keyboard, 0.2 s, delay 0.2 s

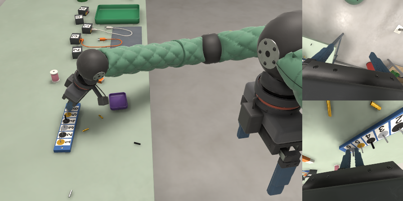R -259 655 772, -46 87 19, -38 0 -92, 13. L 178 402 339, 0 100 0, 17 0 -98, 110. Camera 686, 0 64 77, 100 0 0

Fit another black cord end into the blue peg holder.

R> d3 r15 s2 k1 q1 l3
